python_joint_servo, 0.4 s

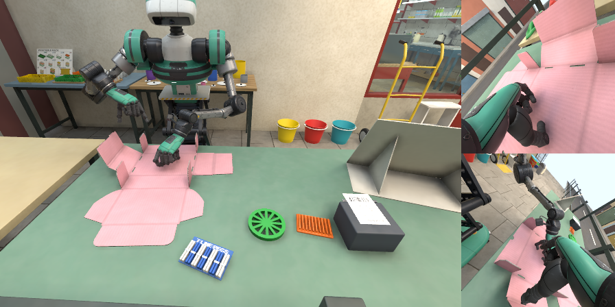R joints 37 44 -22 115 84 -90 -44, 424 -145 945, 7 1 -100, 4 100 1, 71, tips 15 -11 123, 15 105 124, 7 43 74, -10 40 66, -22 39 59. L joints 31 18 -41 95 28 -60 1, 520 -1 781, 8 -6 -100, -76 64 -10, 26, tips 16 -18 106, 16 -75 107, 6 -43 74, -10 -40 66, -22 -39 60. Torso joints 249. Base. Camera 1253 250 1297, -85 2 -53, 2 100 1
right.servo_j([0.643, 0.763, -0.383, 2.015, 1.459, -1.571, -0.771])
right.gripper.move(0.071)
right.move_thumb(0.015, -0.011, 0.123)
right.move_index(0.015, 0.105, 0.124)
right.move_middle(0.007, 0.043, 0.074)
right.move_ring(-0.010, 0.040, 0.066)
right.move_little(-0.022, 0.039, 0.059)
left.servo_j([0.547, 0.310, -0.707, 1.664, 0.492, -1.047, 0.024])
left.gripper.move(0.026)
left.move_thumb(0.016, -0.018, 0.106)
left.move_index(0.016, -0.075, 0.107)
left.move_middle(0.006, -0.043, 0.074)
left.move_ring(-0.010, -0.040, 0.066)
left.move_little(-0.022, -0.039, 0.060)
torso.move(0.249)
base.move(0.000, 0.000, 0.000)

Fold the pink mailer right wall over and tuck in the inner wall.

right.servo_j([0.574, 0.784, -0.386, 2.073, 1.433, -1.533, -0.787])
right.gripper.move(0.045)
right.move_thumb(0.015, 0.008, 0.124)
right.move_index(0.015, 0.091, 0.125)
right.move_middle(0.007, 0.043, 0.073)
right.move_little(-0.021, 0.039, 0.059)
left.servo_j([0.550, 0.325, -0.705, 1.689, 0.514, -1.068, 0.013])
left.gripper.move(0.056)
left.move_thumb(0.019, 0.005, 0.124)
left.move_index(0.015, -0.090, 0.126)
left.move_little(-0.021, -0.039, 0.060)
base.move(0.000, 0.000, -0.001)
